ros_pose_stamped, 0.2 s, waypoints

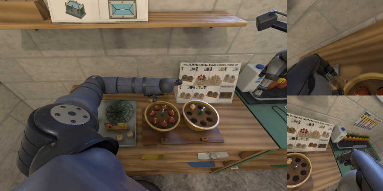R 553 -27 462, 0 0 -100, 100 0 0, 96, tips 15 -12 123, 21 106 124, 4 106 125, -13 107 122, -28 104 102. L 483 338 164, -5 4 -100, -33 -95 -2, 16, tips 15 -26 125, 15 -69 125, 7 -45 62, -10 -43 56, -22 -41 51. Base. Head 43 47. Camera 108 54 698, 49 46 -74, 68 -73 0
right_pose: {position: {x: 0.5531, y: -0.0271, z: 0.4620}, orientation: {x: 0.707, y: 0.707, z: 0.000, w: 0.000}}
right_gripper: {position: 0.0960}
right_thumb: {thumb_x: 0.0150, thumb_y: -0.0120, thumb_z: 0.1231}
right_index: {index_x: 0.0211, index_y: 0.1056, index_z: 0.1242}
right_middle: {middle_x: 0.0040, middle_y: 0.1062, middle_z: 0.1253}
right_ring: {ring_x: -0.0125, ring_y: 0.1067, ring_z: 0.1216}
right_little: {little_x: -0.0281, little_y: 0.1043, little_z: 0.1022}
left_pose: {position: {x: 0.4830, y: 0.3379, z: 0.1641}, orientation: {x: -0.986, y: 0.165, z: 0.027, w: 0.015}}
left_gripper: {position: 0.0164}
left_thumb: {thumb_x: 0.0148, thumb_y: -0.0255, thumb_z: 0.1245}
left_index: {index_x: 0.0146, index_y: -0.0686, index_z: 0.1250}
left_middle: {middle_x: 0.0068, middle_y: -0.0453, middle_z: 0.0624}
left_ring: {ring_x: -0.0098, ring_y: -0.0435, ring_z: 0.0556}
left_little: {little_x: -0.0220, little_y: -0.0415, little_z: 0.0506}
base: {forward: 0.0000, left: 0.0000, turn_left: 0.000}
head: {pan: 0.753, tilt: 0.826}

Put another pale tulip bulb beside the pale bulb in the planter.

right_pose: {position: {x: 0.5532, y: -0.0271, z: 0.4623}, orientation: {x: 0.707, y: 0.707, z: 0.000, w: 0.000}}
left_pose: {position: {x: 0.5040, y: 0.2801, z: 0.1682}, orientation: {x: -0.983, y: 0.181, z: -0.031, w: 0.005}}
left_gripper: {position: 0.0003}
left_thumb: {thumb_x: 0.0159, thumb_y: -0.0367, thumb_z: 0.1218}
left_index: {index_x: 0.0163, index_y: -0.0587, index_z: 0.1232}
left_middle: {middle_x: 0.0068, middle_y: -0.0445, middle_z: 0.0632}
left_ring: {ring_x: -0.0099, ring_y: -0.0437, ring_z: 0.0554}
left_little: {little_x: -0.0215, little_y: -0.0411, little_z: 0.0509}
head: {pan: 0.749, tilt: 0.825}
